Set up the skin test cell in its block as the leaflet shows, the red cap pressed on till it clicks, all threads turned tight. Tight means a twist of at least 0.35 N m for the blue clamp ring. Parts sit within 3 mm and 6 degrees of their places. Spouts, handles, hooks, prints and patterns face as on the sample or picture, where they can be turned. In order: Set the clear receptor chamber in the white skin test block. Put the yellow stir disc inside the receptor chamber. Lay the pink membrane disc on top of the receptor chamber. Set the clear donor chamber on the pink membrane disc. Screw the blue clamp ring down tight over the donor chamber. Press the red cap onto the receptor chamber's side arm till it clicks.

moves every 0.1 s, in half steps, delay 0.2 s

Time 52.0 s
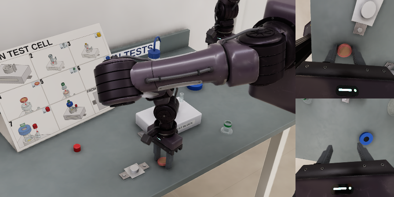C534 R575669565499600500419500559067e641570584 L521710470500600500430500572040e491600415

hold
hold
hold
L502500500500500500485
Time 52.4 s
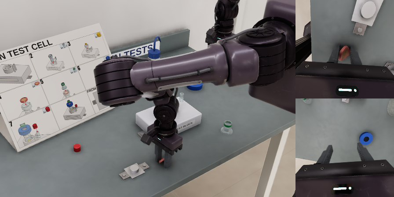C534 R575669565499600500419500559067e641570584 L521710470500600500430500572027e491600415

hold
hold
hold
hold
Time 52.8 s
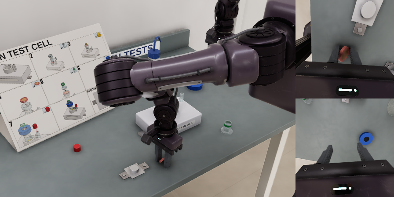C534 R575669565499600500419500559067e641570584 L521710470500600500430500572027e491600415

hold
hold
hold
hold
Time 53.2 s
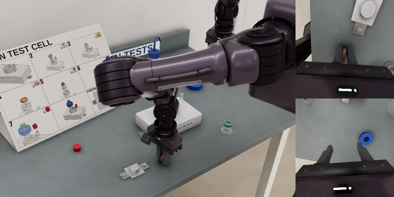C534 R575669565499600500419500559067e641570584 L521710471500600500430500572012e491600415

L507496503
L512490508
L512482510
L510474508
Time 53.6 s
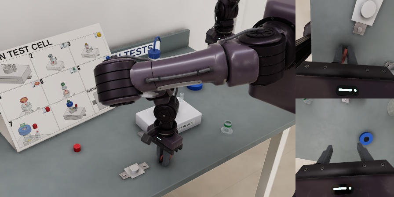C534 R575669565500600500419500559067e641570584 L521710471500600500430500572012e491600416

L507472505
L504476499
L502486498
L502494498
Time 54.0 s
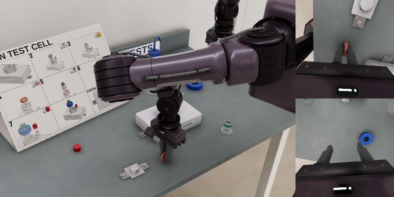C534 R575669565499600500419500559067e641570584 L523705473500600500430500572012e491598417

hold
L500500498500500500495
hold
hold
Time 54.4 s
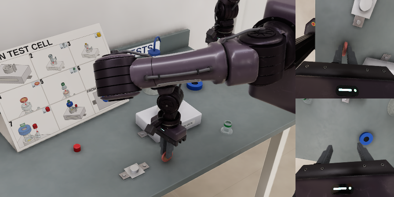C534 R575669565499600500419500559067e641570584 L523703473500600500430500572012e491598417

hold
hold
hold
L503478504496494499500
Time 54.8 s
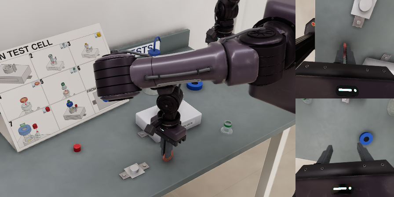C534 R575669565499600500419500559067e641570584 L523703473500600500430500572006e491598417

L504456507491486498500
L502440510487478494500e495472527
L502432512484472491500e494454534
L502430512482470491500e496440542
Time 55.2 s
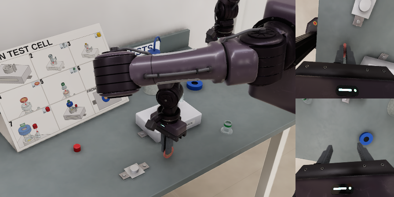C534 R575669565500600500419500559067e641570584 L523698474501600497427503568006e490596419

L505430513482470489500e500436539
L504432520483470487500e506436540
L503438526483470487500e508438539
L503442536485470485500e510452541
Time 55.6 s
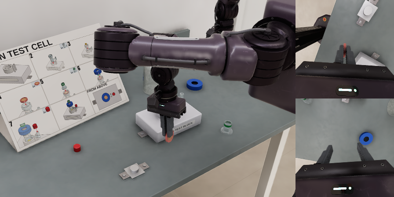C534 R575669565499600500419500559067e641570584 L524683477511598485414516549006e490584426

L503450544487472484500e513460544
L502460553487472484500e514470550
L503468558488472482500e512492551
L504478562490472482500e512504553
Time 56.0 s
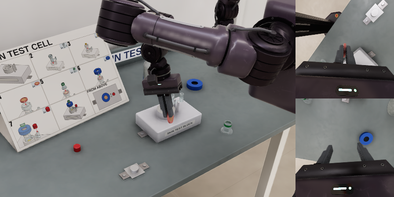C534 R575669565499600500419500559067e641570584 L524670485525594478408531526006e492572435

L505488564490472482500e515502556
L505494566492472481500e518508558
L503498567494472481500
L503502565496472480500
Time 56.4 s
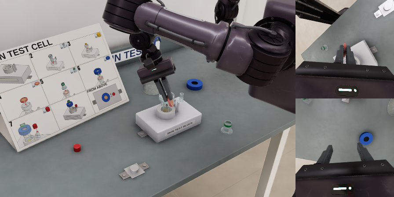C534 R575669565499600500419500559067e641570584 L525665500543587478411545502006e495571446

L504508562497474482500
L503516548499478484500
L504522530500482488500
L502514510501490494500
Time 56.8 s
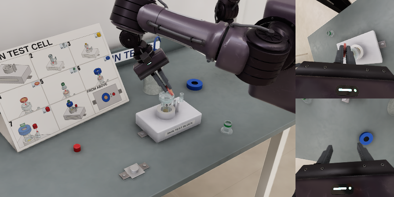C534 R575669565499600500419500559067e641570584 L525666515559579485420557482006e498577456

L502504500
hold
hold
hold
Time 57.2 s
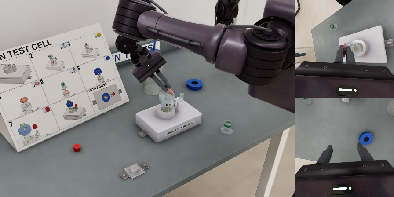C534 R575669565499600500419500559067e641570584 L525669519565575490425562476006e498582458

hold
L499498494
hold
L501498494
hold
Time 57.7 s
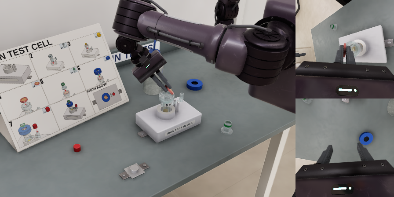C534 R575669565499600500419500559067e641570584 L525669519565575490425561476006e498582458

hold
hold
L499506496
L499514494
L501516496
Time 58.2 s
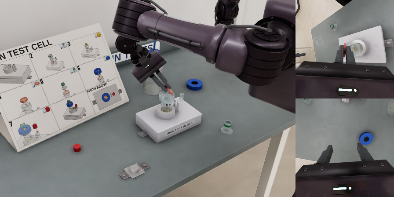C534 R575669565499600500419500559067e641570584 L525669519565575490425561476006e498582458

L502512498
L502508498
L502506498500500500505
hold
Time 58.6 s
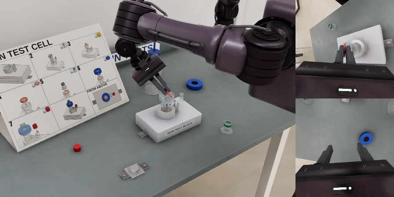C534 R575669565499600500419500559067e641570584 L525673519565575490425561476006e499584459

hold
hold
hold
hold
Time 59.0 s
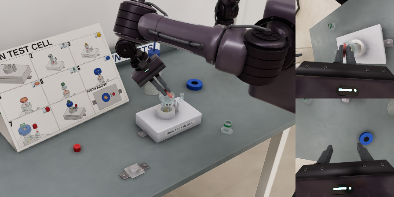C534 R575669565499600500419500559067e641570584 L525673519565575490425561476011e499585459

L501498496
L499494494
L495488493
L488480492
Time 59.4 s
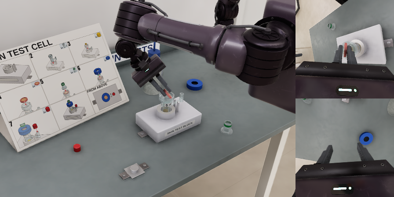C534 R575669565499600500419500559067e641570584 L525673519565575490425561476011e499585459

L486478491
L486482493
L493488493
L499492494
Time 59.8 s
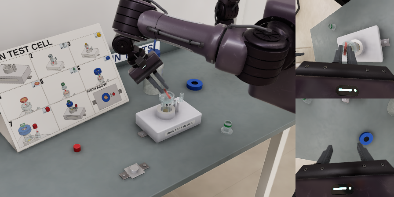C534 R575669565499600500419500559067e641570584 L522669518565575490425561476011e499582458

hold
hold
hold
hold
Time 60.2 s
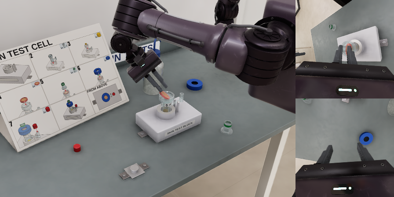C534 R575669565499600500419500559067e641570584 L521668518565575490425561476011e498581458

hold
hold
hold
L502502500501496516539
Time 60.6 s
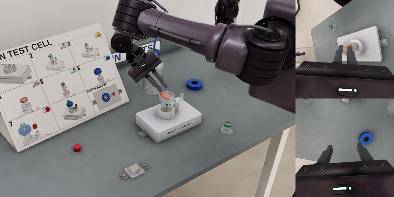C534 R575669565499600500419500559067e641570584 L521668518565575490425561476011e498581458

L505506503502494530500
L505506503503492536500
L504506501503492536500e495484487
L504508501503494536500
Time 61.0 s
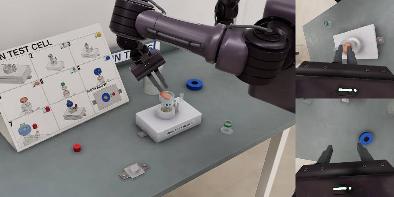C534 R575669565499600500419500559067e641570584 L522669519553584492417550474013e497580455

L504512501503496536500
L502510502505496536500
L502510500505496536500
L504510497505498538500
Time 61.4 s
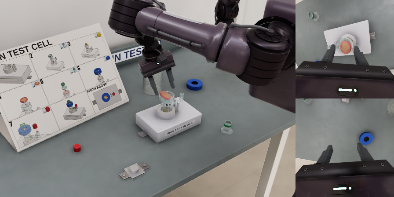C534 R575669565499600500419500559067e641570584 L522671520528596496408526471050e496577453

L504510497505498536500
L502514498502500522500e513494524
L504518497500500510500e510500518
L506512499
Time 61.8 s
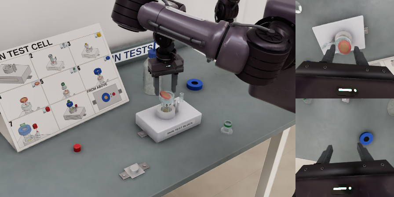C534 R575669565499600500419500559067e641570584 L523674520502600500405502469050e498575456

L510504500
L512498500
L512498500
L510498500
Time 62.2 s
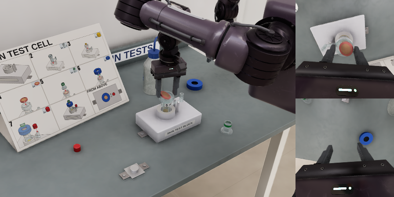C534 R575669565499600500419500559067e641570584 L524676521499600500405499469050e500575459

hold
L499498496
L495498495
L493490495
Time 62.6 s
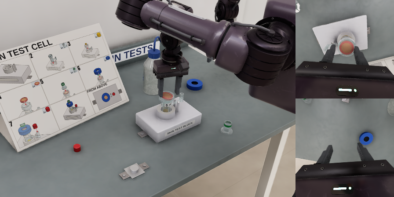C534 R575669565499600500419500559067e641570584 L526676521499600500405499469050e500575460

L495482495
L499484494
hold
hold
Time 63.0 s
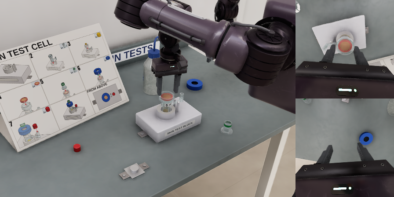C534 R575669565499600500419500559067e641570584 L525674521500600500405500469050e500574459

L500500498
R501500494500500500482 L497498496502504500495
R503508473 L484488489502516500500
R506518448 L465482478500530500500
R507528421 L440496465500548500500
